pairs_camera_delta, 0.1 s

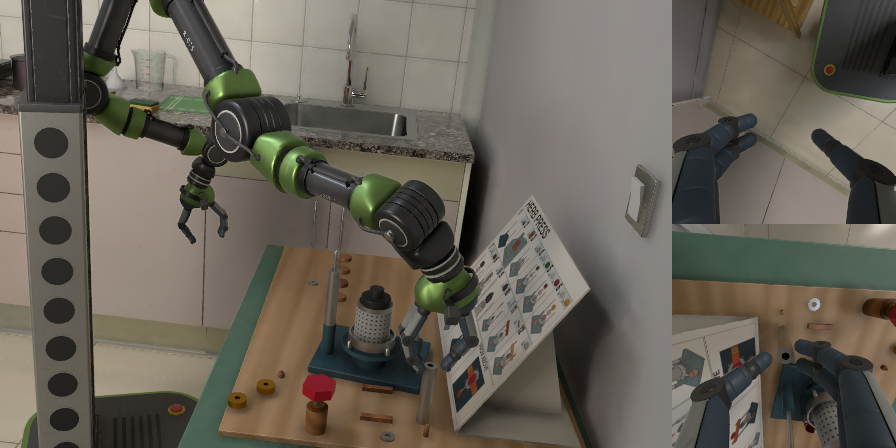R 143 202 1099, -12 93 35, -99 -9 -11, 24, tips 0 -22 145, 12 20 146, -12 20 146. L -347 28 1992, 15 89 42, -94 26 -23, 59, tips 0 39 145, 12 -37 146, -12 -37 146. Base. Camera 1500, 9 -93 -35

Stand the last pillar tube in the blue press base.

R: position x=-1 y=+12 z=+5 rotation rx=+0.0 ry=+0.0 rz=-0.2 grip=-1 thumb thumb_x=+0 thumb_y=+0 thumb_z=+0 index index_x=+0 index_y=+0 index_z=+0 middle middle_x=+0 middle_y=+1 middle_z=+0 | L: position x=+0 y=+0 z=+0 rotation rx=-0.1 ry=+0.0 rz=+0.0 grip=+1 thumb thumb_x=+0 thumb_y=+0 thumb_z=+0 index index_x=+0 index_y=+0 index_z=+0 middle middle_x=+0 middle_y=+0 middle_z=+0 | base forward=+0 left=+0 turn_left=+0.0
